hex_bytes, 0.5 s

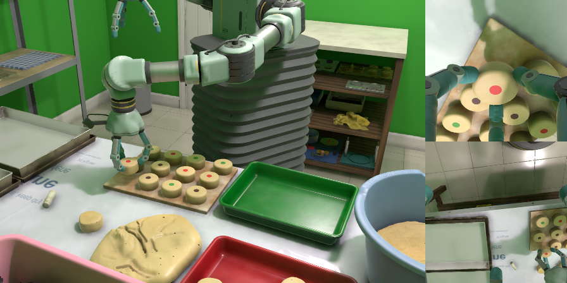R -251 315 1411, 0 100 0, 51 0 -86, 142, tips 0 -82 147, 71 41 147, -71 41 147. L -214 575 1020, 0 100 0, -63 0 77, 44, tips 0 29 146, 26 -15 146, -26 -15 146. Base. Camera 649, 1 45 89, 100 -2 0

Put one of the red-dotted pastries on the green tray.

80480C7FE8008008000008008008008008008008008008004313C97D280380E797CBD800800800800800800800800800800800800
